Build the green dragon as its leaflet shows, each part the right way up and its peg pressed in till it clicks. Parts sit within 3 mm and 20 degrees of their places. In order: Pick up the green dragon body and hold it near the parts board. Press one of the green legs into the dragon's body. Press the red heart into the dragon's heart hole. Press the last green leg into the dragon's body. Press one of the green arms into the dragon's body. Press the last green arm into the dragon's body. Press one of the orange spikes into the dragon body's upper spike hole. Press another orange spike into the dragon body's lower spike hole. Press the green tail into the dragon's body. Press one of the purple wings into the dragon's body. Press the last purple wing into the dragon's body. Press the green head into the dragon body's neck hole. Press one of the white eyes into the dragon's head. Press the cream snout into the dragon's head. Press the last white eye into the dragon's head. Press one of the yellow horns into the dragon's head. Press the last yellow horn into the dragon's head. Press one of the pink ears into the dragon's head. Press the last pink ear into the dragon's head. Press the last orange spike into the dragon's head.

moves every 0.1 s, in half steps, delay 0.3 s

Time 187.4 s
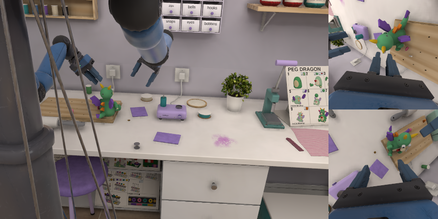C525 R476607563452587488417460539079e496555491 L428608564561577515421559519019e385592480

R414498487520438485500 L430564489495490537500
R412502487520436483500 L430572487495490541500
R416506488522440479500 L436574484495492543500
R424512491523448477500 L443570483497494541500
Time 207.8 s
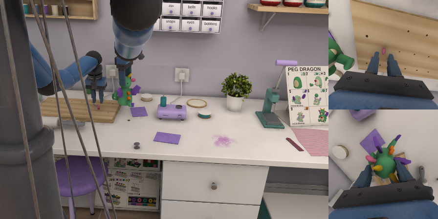C525 R459612571500600499475500403066e472551492 L423640573500599514400500506026e398585489

L500508498
hold
hold
hold
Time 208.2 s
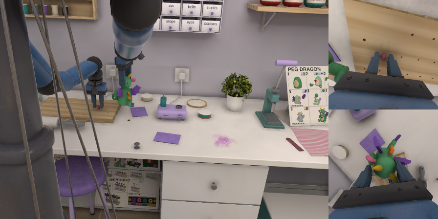C525 R459612571500600499475500403066e472551492 L424647573500599513400500506026e398585490

hold
hold
L500492500
L500484500
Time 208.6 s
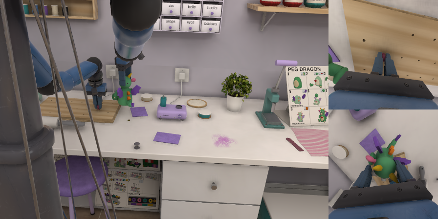C525 R459612571500600499475500403066e472551492 L423647573501599513400500506010e398585489

L500474498
L502466498502502498500
L504462498503510492500
L507460495504518485500
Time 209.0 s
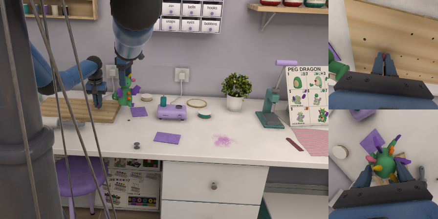C525 R459612571500600499475500403066e472551492 L423645573501599513400500506010e398585489

L513462492511532474500
L519464490518544464500
L523462487527550458500
L524460485535550457500
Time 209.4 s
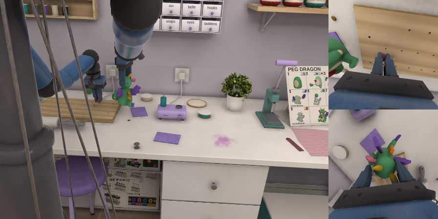C525 R459612571500600499475500403066e472551492 L425637573511598516402508516010e396586488

L522458483543546458500
L522456483547540458500
L522454481551532459500
L522452479556526461500
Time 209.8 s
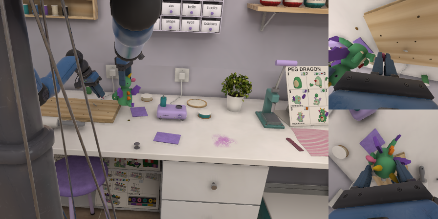C525 R459612571500600499475500403066e472551492 L430629570547584526421527555010e389592478

L525450477560518460500
L531446472560510460500
L533448472556502463500
L534454478550498466500
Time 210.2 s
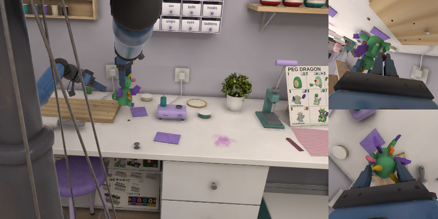C525 R459612571500600499475500403066e472551492 L435619566576552540444519581010e384597465

L533472488535498475500
L532486498520498485500
L525496505509498493500
L517500506
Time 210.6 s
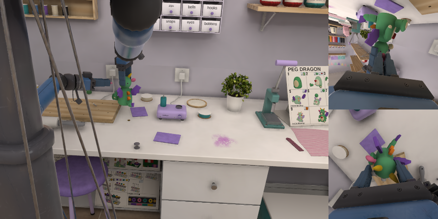C525 R459612571500600500475500403066e472551492 L442608561585513551448500586010e383600452

L508502503
L502500500
hold
hold
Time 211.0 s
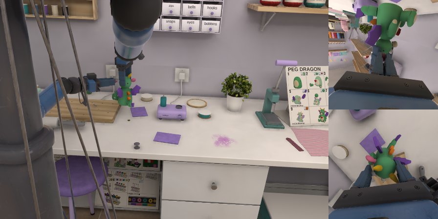C525 R459612571500600499475500403066e472551492 L447607562585505553447497585010e384600452

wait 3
L504500500
L508500503498498500500
L511502505
L511502505
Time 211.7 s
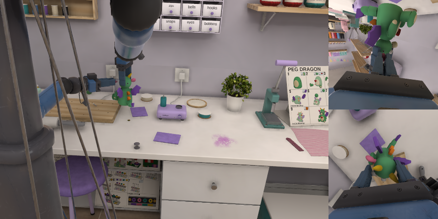C525 R459612571500600499475500403066e472551492 L447608562585506553447497585010e384600452

L509500505
L506500503
hold
L502498500
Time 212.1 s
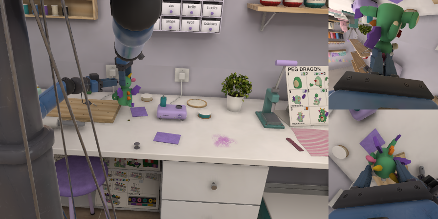C525 R459612571500600499475500403066e472551492 L449608563584506553447498585010e384600453

hold
L500498498
hold
hold
hold
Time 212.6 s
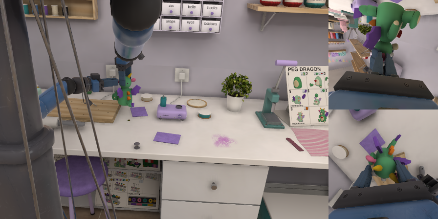C525 R459612571500600499475500403066e472551492 L450608564584506553447497585010e385600454

hold
hold
L498500498
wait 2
L504500500
L508500503
L513500504
L513502506
